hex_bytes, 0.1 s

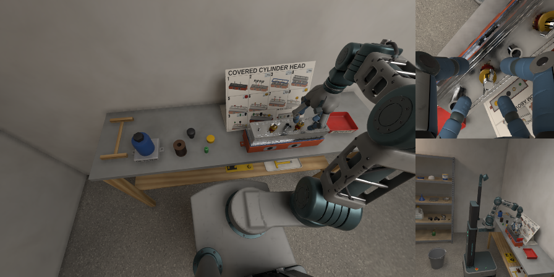R 406 517 417, 0 100 0, -12 0 99, 61, tips 0 -40 158, 40 0 157, 0 39 157, -41 0 158. Base. Head -10 58. Camera 697, 0 85 53, 100 0 0

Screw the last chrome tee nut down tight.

80480B7FB8008008009D7800800800800800800800800800800800800800800800800800
